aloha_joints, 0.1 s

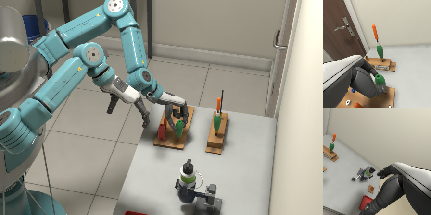R joints 136 8 -81 77 82 -97 67, 567 3 325, 0 0 -100, 100 0 0, 96, tips 15 -12 123, 21 106 124, 4 106 125. L joints -40 136 44 112 58 -62 138, 627 265 87, 33 -27 -91, -63 -78 0, 10, tips 15 -29 124, 15 -63 126, 7 -44 65. Torso joints 165. Camera 1115 -1017 1374, -30 69 -66, 91 40 1
[-0.700, 2.382, 0.772, 1.953, 1.008, -1.078, 2.406, 0.11, 0.015, -0.029, 0.124, 0.015, -0.063, 0.126, 0.007, -0.044, 0.065, 2.369, 0.148, -1.406, 1.342, 1.424, -1.687, 1.176, 1.00, 0.015, -0.012, 0.123, 0.021, 0.106, 0.124, 0.004, 0.106, 0.125, 0.165]

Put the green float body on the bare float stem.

[-0.628, 2.362, 0.777, 1.889, 1.117, -1.099, 2.307, 0.00, 0.017, -0.044, 0.120, 0.018, -0.047, 0.121, 0.007, -0.044, 0.063, 2.369, 0.147, -1.406, 1.342, 1.424, -1.687, 1.176, 1.00, 0.015, -0.012, 0.123, 0.021, 0.106, 0.124, 0.004, 0.106, 0.125, 0.165]
